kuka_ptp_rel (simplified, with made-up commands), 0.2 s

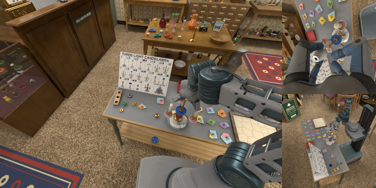R joints 62 -114 -9 119 42 54 -101, 437 -13 300, 38 -15 -91, -36 89 -29, 38, tips 0 -36 157, 21 0 125, 0 21 124, -41 0 158. Torso joints 581. Base. Head 8 50. Camera 16 174 789, 64 9 -77, 14 -99 0

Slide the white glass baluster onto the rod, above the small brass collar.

PTP_REL {A1 0.53, A2 1.14, A3 0.96, A4 1.89, A5 -4.16, A6 -2.19, A7 2.95}
GRIP(22.7)
